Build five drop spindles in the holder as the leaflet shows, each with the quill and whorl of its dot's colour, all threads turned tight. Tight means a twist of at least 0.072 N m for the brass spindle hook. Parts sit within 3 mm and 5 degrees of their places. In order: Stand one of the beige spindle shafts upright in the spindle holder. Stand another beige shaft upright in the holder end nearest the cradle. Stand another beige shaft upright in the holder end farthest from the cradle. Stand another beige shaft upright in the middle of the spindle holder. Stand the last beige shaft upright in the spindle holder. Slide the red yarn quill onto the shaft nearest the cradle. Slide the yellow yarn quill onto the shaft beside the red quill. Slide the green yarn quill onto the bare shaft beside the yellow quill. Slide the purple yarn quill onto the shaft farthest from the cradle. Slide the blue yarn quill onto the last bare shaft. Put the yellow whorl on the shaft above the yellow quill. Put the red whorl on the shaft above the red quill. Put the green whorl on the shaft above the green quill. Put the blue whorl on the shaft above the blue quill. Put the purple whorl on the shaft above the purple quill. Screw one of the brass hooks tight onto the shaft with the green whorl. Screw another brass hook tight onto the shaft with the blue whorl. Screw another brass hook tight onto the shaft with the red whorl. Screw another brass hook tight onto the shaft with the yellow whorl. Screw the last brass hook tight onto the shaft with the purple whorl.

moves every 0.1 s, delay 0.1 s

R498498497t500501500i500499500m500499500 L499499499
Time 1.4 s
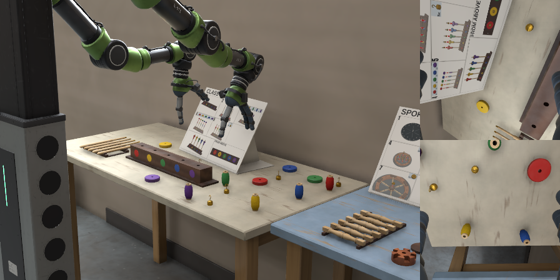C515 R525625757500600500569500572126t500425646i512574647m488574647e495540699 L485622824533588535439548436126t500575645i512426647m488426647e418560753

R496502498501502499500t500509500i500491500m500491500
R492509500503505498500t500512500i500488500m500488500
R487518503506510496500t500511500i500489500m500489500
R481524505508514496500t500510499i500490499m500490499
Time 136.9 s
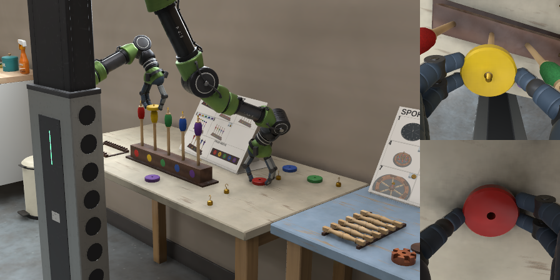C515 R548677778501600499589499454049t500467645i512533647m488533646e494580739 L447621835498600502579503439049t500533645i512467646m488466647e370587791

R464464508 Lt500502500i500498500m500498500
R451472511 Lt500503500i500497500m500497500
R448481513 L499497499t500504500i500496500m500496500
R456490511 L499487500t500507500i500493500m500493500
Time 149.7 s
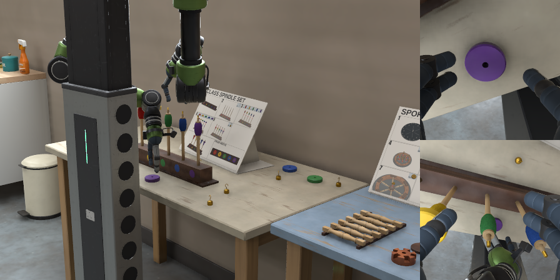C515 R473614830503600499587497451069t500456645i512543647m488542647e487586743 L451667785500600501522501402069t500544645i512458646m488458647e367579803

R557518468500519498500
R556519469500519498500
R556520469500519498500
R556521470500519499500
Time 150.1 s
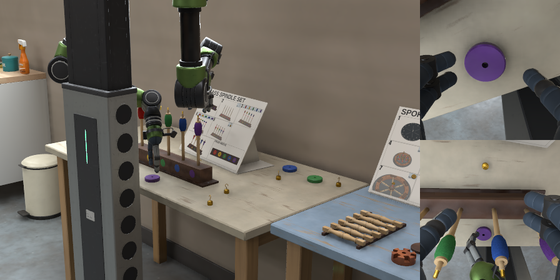C515 R493620820503600498573496432069t500456645i512543647m488542647e488588729 L451667785500600502522502402069t500544645i512458646m488458647e367579803

R556522471500519499500
R557523472501519499500
R557523472501520499500
R558522473500520499500
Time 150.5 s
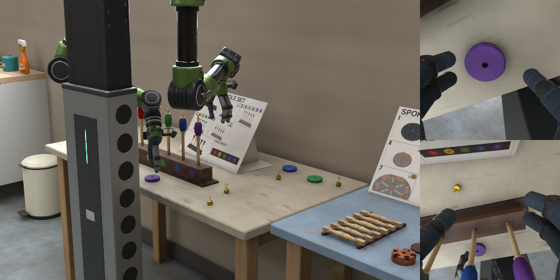C515 R513628810503600498556497417069t500456645i512543647m488542647e485587721 L451667785500600502522502402069t500544645i512458646m488458647e367579803

R558522474500520499500
R558522475500520499500
R559522476500520499500
R560522478500520499500
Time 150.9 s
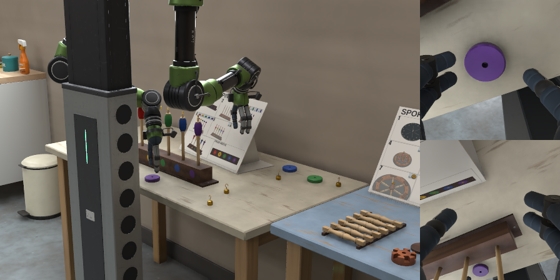C515 R533636801502600498534497406069t500456645i512543647m488542647e482587720 L451667785500600502522502402069t500544645i512458646m488458647e367579803

R560523479500521499500
R561523481500521499500
R561523483500521500500
R562522485500521500500
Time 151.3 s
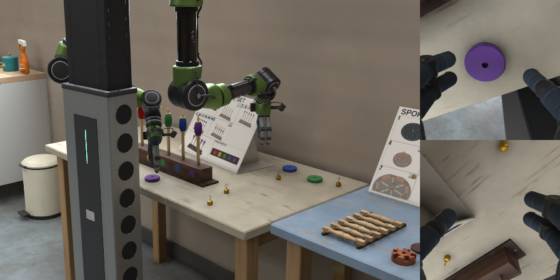C515 R554644794501600498510497400069t500456645i512543647m488542647e485588725 L451667785500600502522502402069t500544645i512458646m488458647e367579803

R562523486500521500500
R562523487500521499500
R562523488500521499500
R562523489500521499500
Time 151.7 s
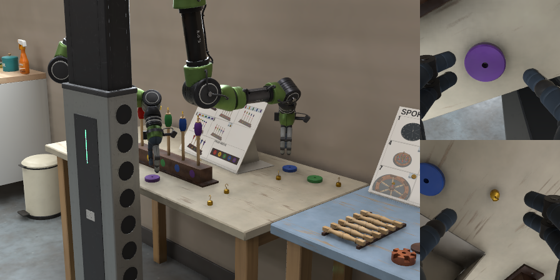C515 R576652790500600498484498401069t500456645i512543647m488542647e496587732 L451667785500600502522502402069t500544645i512458646m488458647e367579803

R561523490501521500500
R555524491500519500500
R547523492500516500500
R532521494500511499500
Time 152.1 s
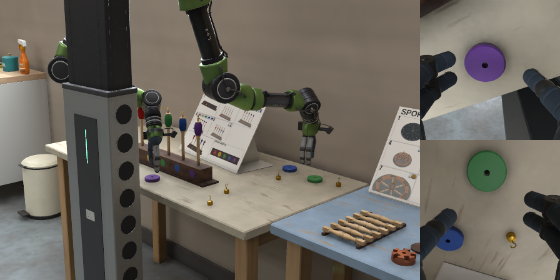C515 R596661786498600498461498408069t500456645i512543647m488542647e512584737 L451667785500600502522502402069t500544645i512458646m488458647e367579803

R519516496500507499500
R508510498
hold
hold
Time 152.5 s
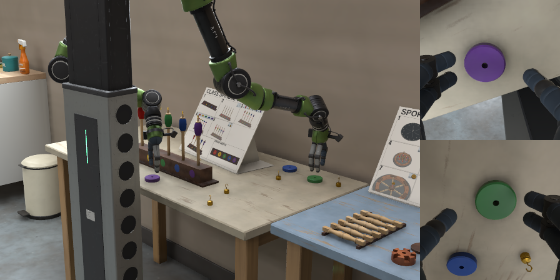C515 R604667785498600498453498412069t500456645i512543647m488542647e521581740 L452667785500600502522502402069t500544645i512458646m488458647e367579803

hold
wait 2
R498499501
hold
hold
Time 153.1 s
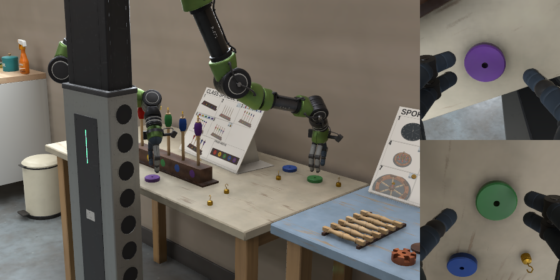C515 R604667785499600498453498412069t500456645i512543647m488542647e521581740 L451667785500600502522502402069t500544645i512458646m488458647e367579803

hold
hold
R495508498 L494508501
R491517497 L489517502
R489525497 L488525502
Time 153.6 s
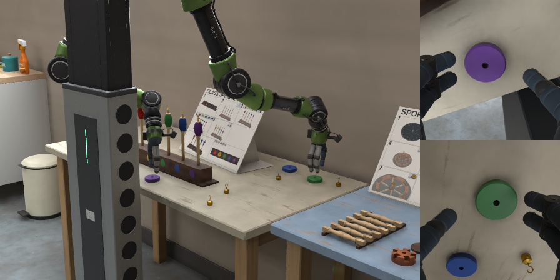C515 R603668785499600498453498412069t500456645i512543647m488542647e521581740 L451668785500600502522502402069t500544645i512458646m488458647e367579803

R492526498t500505500i500496500m500496500 L491526501t500495500i500504500m500504499
R496522499t500512500i500488500m500488500 L496522500t500488500i500512500m500512499
R498516500t500512500m500488500 L498517500t500488500i500512500m500512500
R500508500t500503500i500498500m500498500 Lt500496500i500504500m500503500
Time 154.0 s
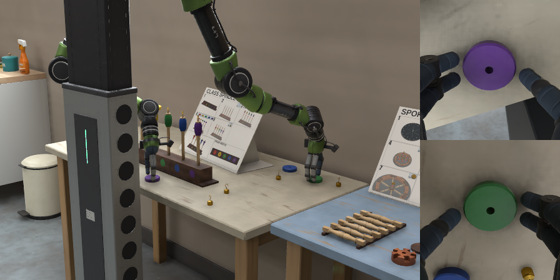C515 R600677785499600498453498412056t500463645i512536647m488536647e522580741 L448676785500600502522502402056t500537645i512464647m488464646e368579802

Rt500507499i500495499m500496499 L499504500t500491498i500506499m500506499
Rt500512497i500490498m500491498 Lt500486497i500510498m500511498
R499500499500500499500t500515497i500487498m500488498 Lt500485497m500512498
R499500499i500488498 Lt500485497i500512498m500514498
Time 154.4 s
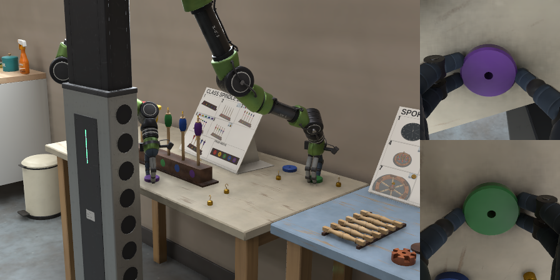C515 R601678785499600498453498412050t500467645i512534647m488533646e523580742 L448678786500600502522502402050t500533645i512467646m488466646e369580802

Rt500515497i500486497m500488498 Lt500485497
R499498499 L500498500
R498487500 L500487499
R496474500500499500500 L499475496
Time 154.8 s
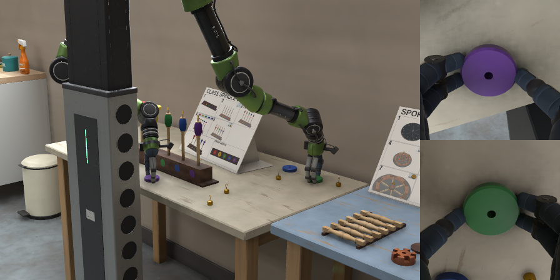C515 R600678785500600498453498412049t500467645i512534646m488533646e523580741 L448678786500600502522502402049t500533645i512467646m488466647e369580802

R486461503500495500500 L498467483
R472455505500490500500 L496469468
R458455508500485500500 L495481451500501500500
R450458510500482501500 L494494442
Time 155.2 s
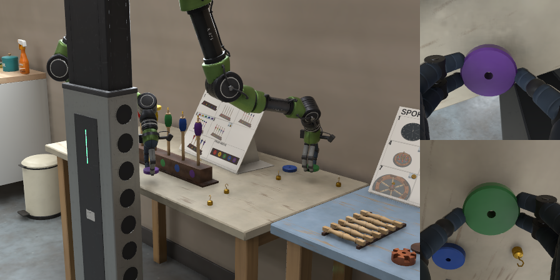C515 R595665786500600498460498408049t500467645i512534646m488533646e514583738 L448668779500600502522502402049t500533645i512467646m488466647e366578807

R446463512500480501500 L494503441
R444465512501480501500 L495506446
R443467511501479501500 L496506457
R442467511501479501500 L497504468
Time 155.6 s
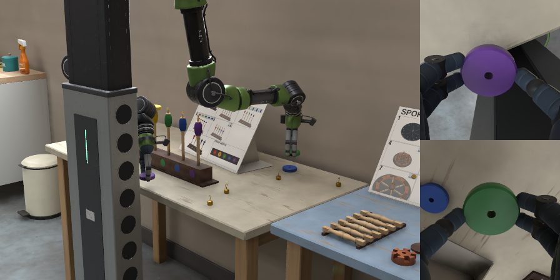C515 R576652790500600498482498402049t500467645i512534646m488533646e499587733 L446668760500600502521502402049t500533645i512467646m488466647e376580823

R441468511500479501500 L497502482
R441468512500479501500 L498501492
R441469512500479501500
R441470513500478501500
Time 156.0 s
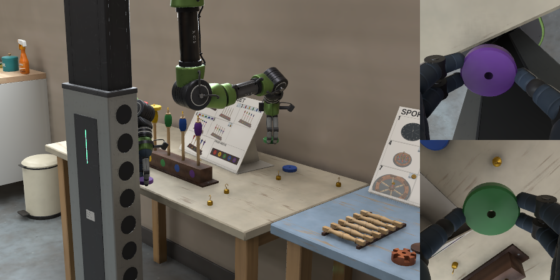C515 R556641793500600498507498400049t500467645i512534646m488533646e488588727 L446669754500600502521502402049t500533645i512467646m488466647e383582824

R441471513500478501500
R441471512500478501500
R441471512500479501500
R440472512501479501500
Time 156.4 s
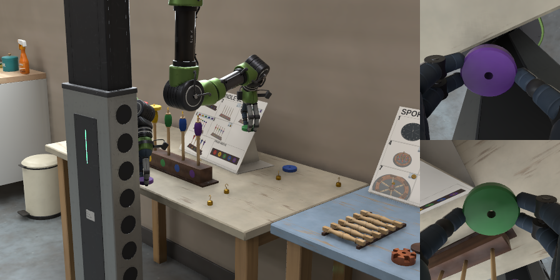C515 R536631798501600498532498405049t500467645i512534646m488533646e482587721 L446669754500600502521502402049t500533645i512467646m488466647e383582824

R440472512500478501500
R440473512500478501500
R440473512500478501500
R439474512500478501500
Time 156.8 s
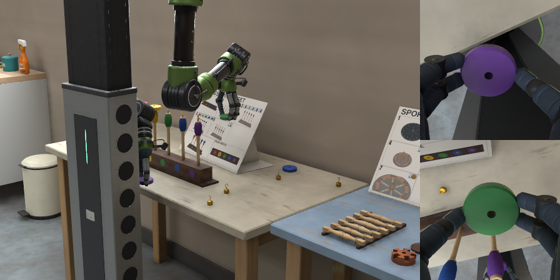C515 R516621801502600498555498417049t500467645i512534646m488533646e481587717 L446669754500600502521502402049t500533645i512467646m488466647e383582824

R438476512500478501500
R437478512500478502500
R436480512500478502500
R436483511500478501500
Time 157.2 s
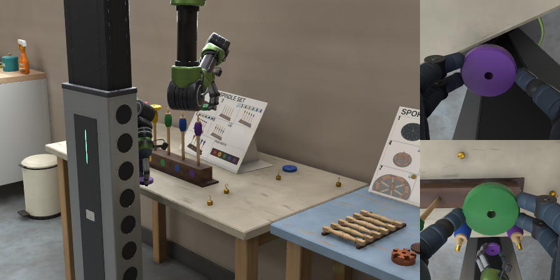C515 R494613805502600498575498434049t500467645i512534646m488533646e484587716 L446669754500600502521502402049t500533645i512467646m488466647e383582824

R435488510501478501500
R434493509501479501500
R438499507500480501500
R445503506500483501500
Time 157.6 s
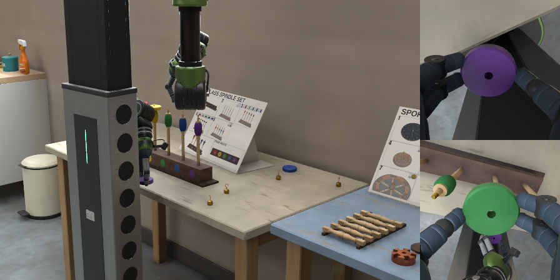C515 R472609808502600499589498455049t500467645i512534646m488533646e488588721 L446669754500600502521502402049t500533645i512467646m488466647e383582824

R459508504500487501500
R472509503500492501500
R485507501500496501500
hold
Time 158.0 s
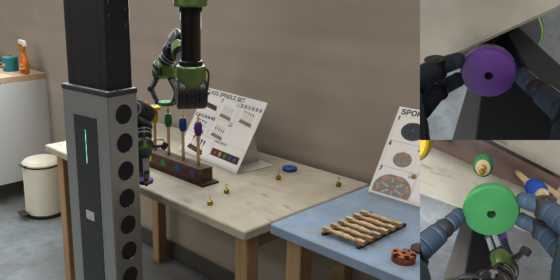C515 R459611810502600499595498468049t500467645i512534646m488533646e488588725 L445669754500600502521502402049t500533645i512467646m488466647e383582824

R498501500
hold
hold
R503500508
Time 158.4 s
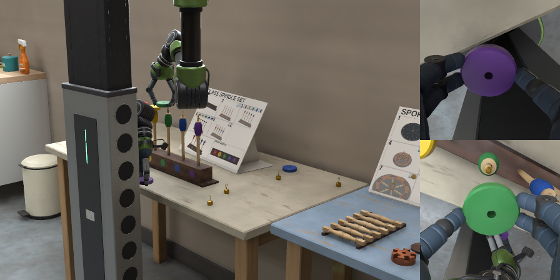C515 R458612810502600499595498469049t500467645i512534646m488533646e488588726 L446669754500600502521502402049t500533645i512467646m488466647e383582824

R506501516
R509504523501499500500
R509507523
R506509516
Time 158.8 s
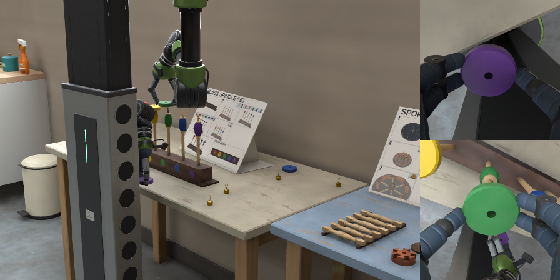C515 R460613815502600500595498470049t500467645i512534646m488533646e487588730 L446669754500600502521502402049t500533645i512467646m488466647e383582824

R503510507
R500511501
R500513499
R500514498
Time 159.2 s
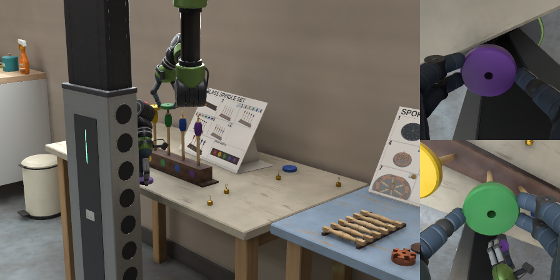C515 R461616819502600500595498470049t500467645i512534646m488533646e487588732 L446669754500600502521502402049t500533645i512467646m488466647e383582824

R500514499
R500510499
hold
hold
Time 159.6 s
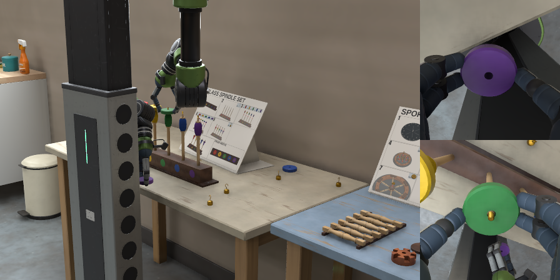C515 R461621819502600500595498470049t500467645i512534646m488533646e487588731 L446669754500600502521502402049t500533645i512467646m488466647e383582824

Lm500514497
hold
Rt500511498i500490499m500491499
Rt500504500i500497500m500497500
Rt500499500i500501500m500501500
Rt500498500i500502500m500502500
Rt500497500i500503500m500503500
Rt500496500i500504500m500504500
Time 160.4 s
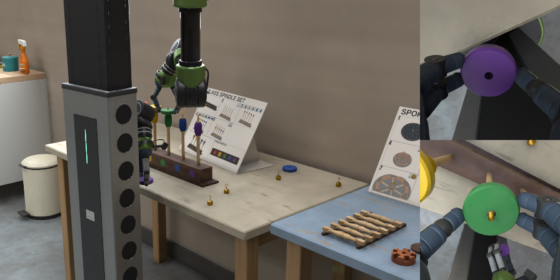C515 R461621818502600500595498470053t500465645i512536647m488535646e487588731 L446669754500600502521502402049t500533645i512467646m488467646e383582824

Rt500493500i500507500m500507500
Ri500505500
hold
Rt500498500
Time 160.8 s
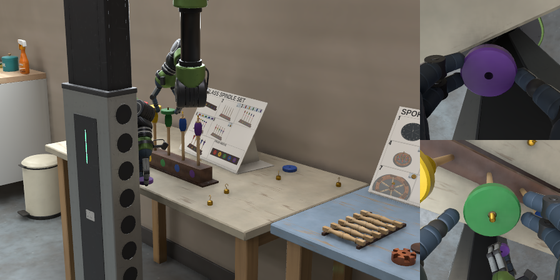C515 R461621818502600500595498470065t500459645i512542647m488541646e487588730 L446669754500600502521502402049t500533645i512467646m488467646e383582824

R500498499
R500487499
R502475499500501500500t500498500i500501500m500502500
R515468495500505500500
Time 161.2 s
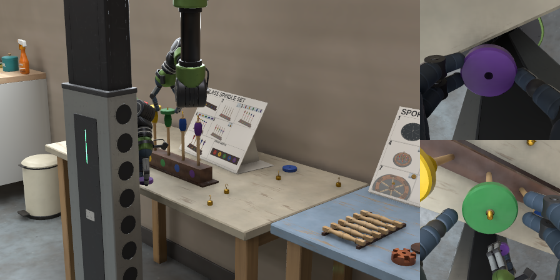C515 R461619818502600500595499470067t500458645i512542647m488542646e487588731 L446669754500600502521502402049t500533645i512467646m488467646e383582824

R531471490500511500500m500501500
R547484484501516501500
R556498481501519501500
R561509480501520501500
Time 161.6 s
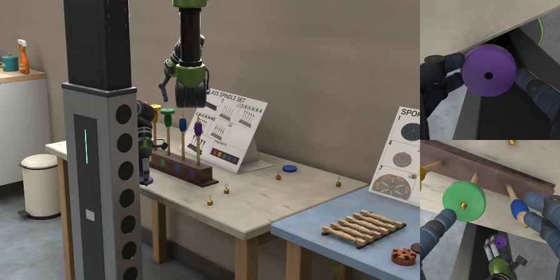C515 R472610815501600501590500457070t500456645i512542647m488543646e488588729 L445669754500600502521502402049t500533645i512467646m488467646e383582824

R561514480501520500500
R561517481501520500500
R560519482501521500500
R560521482500521500500
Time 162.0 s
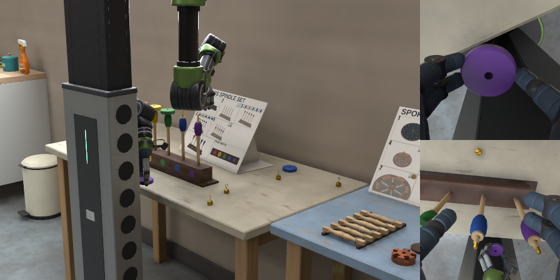C515 R494615809499600502578502437070t500456645i512542647m488543646e486587719 L446669753500600502521502402049t500533645i512467646m488467646e383582824

R560522482500521499500
R560523483500520499500
R560524484501520500500
R560524485501521500500
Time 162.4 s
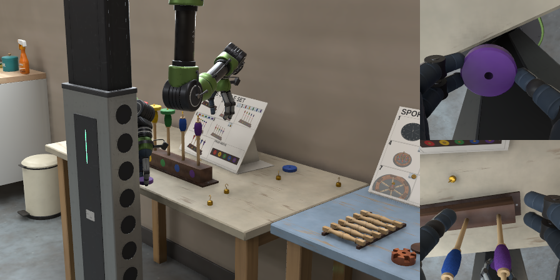C515 R515623803499600502559502420070t500456645i512542647m488543646e482587716 L446669754500600502521502402049t500533645i512467646m488467646e383582824

R560524485500521500500
R560525486500521500500
R560526488500521500500
R560528493500521500500
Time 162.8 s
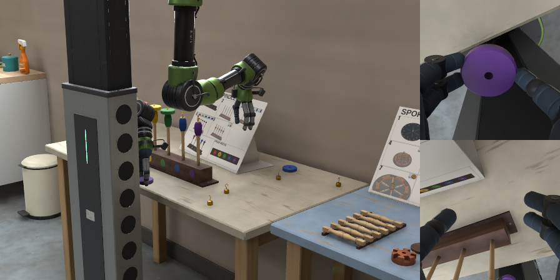C515 R535631799498600503538504407070t500456645i512542647m488543646e481587720 L446669754500600502521502402049t500533645i512467646m488467646e383582824

R559529497499522499500
R558531505499522499500
R556532512498522499500
R553534520498522499500
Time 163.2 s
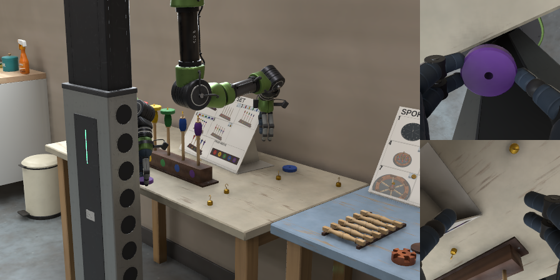C515 R556641799498600503512503401070t500456645i512542647m488543646e488588727 L446669754500600502521502402049t500533645i512467646m488467646e383582824

R549535525498521499500
R545536530498520499500
R542536532498519499500
R537534531498517498500
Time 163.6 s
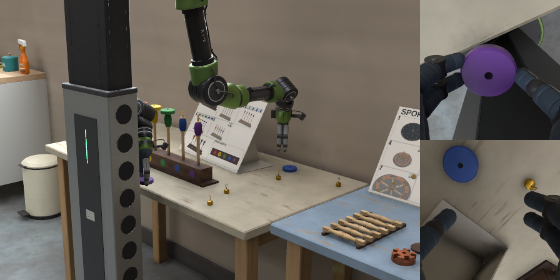C515 R573654807498600500487500401070t500456645i512543647m488543646e501586737 L446669754500600502521502402049t500533645i512467646m488467646e383582824

R530531526499514498500
R519526519499510498500
R510520511500506499500
R504512505
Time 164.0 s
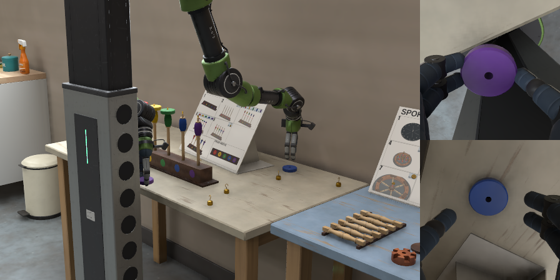C515 R583665816499600498471498404070t500456645i512543647m488543646e513582747 L446669754500600502521502402049t500533645i512467646m488467646e383582824

hold
hold
hold
R494513500
R489527500499501500500t500505500i500496500m500496500
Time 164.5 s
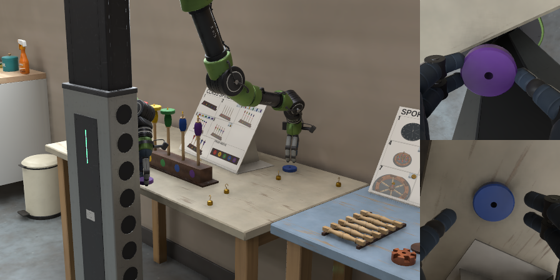C515 R584667816500600499470499405070t500456645i512543647m488543646e515581749 L446669754500600502521502402049t500533645i512467646m488467646e383582824

R489533500t500513500i500488500m500488500
R494527500i500488500m500488500
R497516500t500503500i500498500m500498500
Rt500505499i500496499m500496499
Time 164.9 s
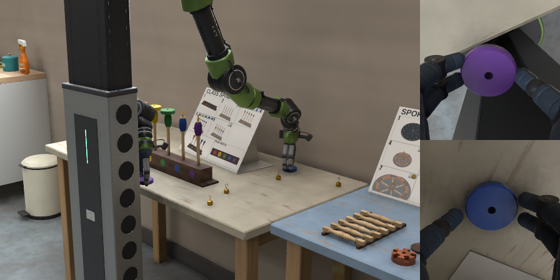C515 R581676817499600498469498405052t500465645i512534647m488534646e517579752 L446669754500600502521502402049t500533645i512467646m488467646e383582824

Rt500506499
Rt500507499i500493499m500494499
Rt500508499i500493499m500494500 Lm500515496
R499498499t500509499i500492499m500494500
